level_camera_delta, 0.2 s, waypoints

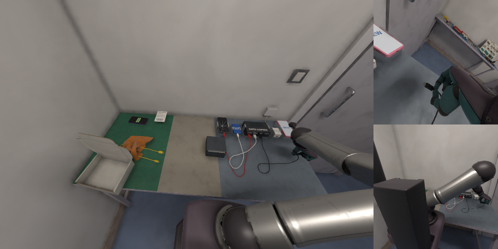R 643 654 364, 2 100 3, 100 -2 -8, 0, tips 17 38 106, 19 51 108, 7 45 63, -11 42 56, -22 42 51. Base. Camera 729, 0 73 68, 100 0 0

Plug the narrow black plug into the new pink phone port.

R557514504500504499500t504523484i505479483m500499501r500500500l500500500 B500500500
